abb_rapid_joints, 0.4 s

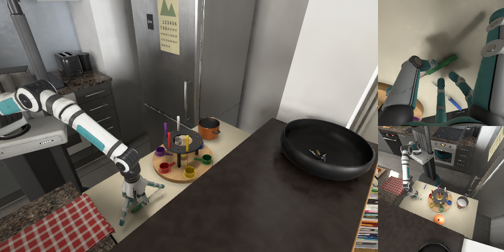R joints -40 60 64 4 56 -165, 582 449 41, -3 5 -100, -92 -38 1, 36, tips 0 -26 147, 113 -37 129, 15 21 147, -15 21 147, -111 -36 131. Torso joints 673. Base. Camera 1188 374 809, -74 39 -55, 47 88 0
MoveAbsJ [-39.6,59.7,63.7,3.7,56.0,-165.0], vmax, fine, tool0;
g_MoveTo 35.7;
Set_thumb [0.0,-25.7,146.5];
Set_index [112.6,-36.8,129.1];
Set_middle [15.3,21.1,146.9];
Set_ring [-15.0,20.9,146.7];
Set_little [-111.0,-36.3,130.9];
Set_torso [672.6];
Set_base [0.0,0.0,0.0];

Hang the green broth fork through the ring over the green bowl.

MoveAbsJ [-39.5,60.7,63.1,3.7,55.6,-165.0], vmax, fine, tool0;
g_MoveTo 28.7;
Set_thumb [0.0,-21.8,146.5];
Set_index [112.9,-37.0,128.9];
Set_middle [12.8,17.1,147.0];
Set_ring [-12.6,17.4,146.6];
Set_little [-113.2,-36.9,129.4];
Set_base [0.0,0.1,0.0];
